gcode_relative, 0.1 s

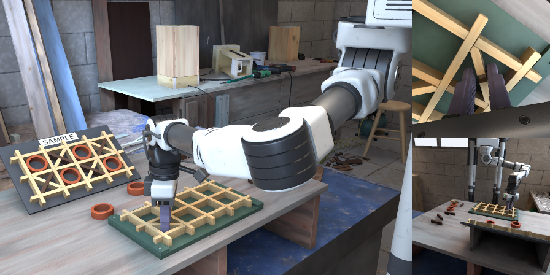R 603 189 27, 0 0 -100, -49 87 0, 16. Base. Camera 91 888 515, 48 -82 -31, -86 -51 1

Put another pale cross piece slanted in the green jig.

G91 G1 X5.3 Y-7.3 Z8.8 A0.0 B0.0 C-1.3 S16.3
